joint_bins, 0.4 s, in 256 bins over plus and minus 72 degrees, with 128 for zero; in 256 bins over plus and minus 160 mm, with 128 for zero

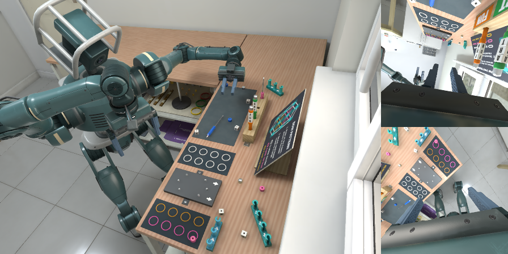R joints 133 13 -101 79 -49 98 -115, 417 -18 1100, 0 0 -100, 0 -100 0, 110. L joints 114 132 -104 111 147 -76 104, 269 438 951, 60 -75 -28, 79 62 0, 30. Torso joints 272. Base. Camera 970 -139 1638, -64 34 -69, 57 81 -13

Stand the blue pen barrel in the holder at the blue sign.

128 128 128 128 128 128 128 255 128 128 128 128 128 128 128 71 128 139 110 130
